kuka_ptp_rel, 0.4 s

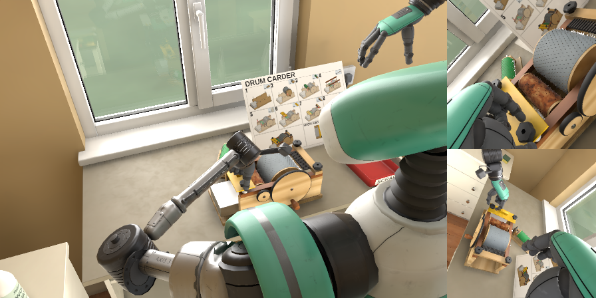R joints 91 53 -40 70 104 -113 -45, 477 -335 1280, -1 1 -100, 28 96 1, 96, tips 15 -12 123, 21 106 124, 4 106 125, -13 107 122, -28 104 102. L joints 59 42 -61 118 40 -82 51, 473 71 995, 0 1 -100, -97 26 0, 18, tips 15 -25 125, 16 -71 126, 6 -45 70, -9 -41 62, -22 -40 57. Torso joints 316. Base. Camera -215 330 1655, 77 -23 -59, -32 -95 -5

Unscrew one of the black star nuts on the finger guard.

L: GRIP(2.9)
L: SET_thumb({thumb_x -11.0, thumb_y -10.8, thumb_z 1.1})
L: SET_index({index_x 10.6, index_y 10.2, index_z -0.1})
